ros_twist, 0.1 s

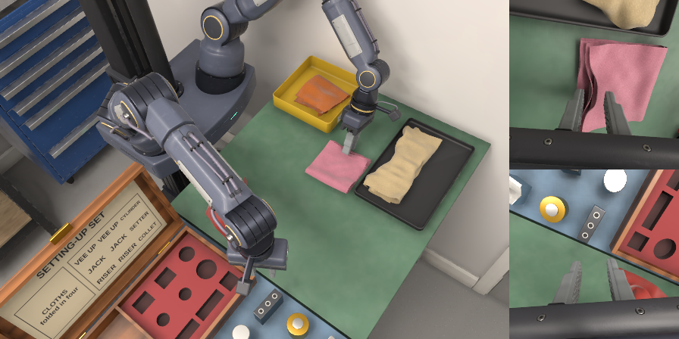R 608 -322 182, 0 0 -100, -86 -50 0, 31. L 537 144 33, 2 -41 -91, 3 -91 41, 24. Camera 889 -548 1091, -41 38 -83, 78 62 -10

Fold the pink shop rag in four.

right_twist: {linear: {x: 0.000, y: 0.000, z: 0.000}, angular: {x: 0.00, y: 0.00, z: 0.00}}
right_gripper: {position: 0.031}
left_twist: {linear: {x: -0.001, y: 0.049, z: -0.002}, angular: {x: 0.21, y: 0.04, z: 0.00}}
left_gripper: {position: 0.024}
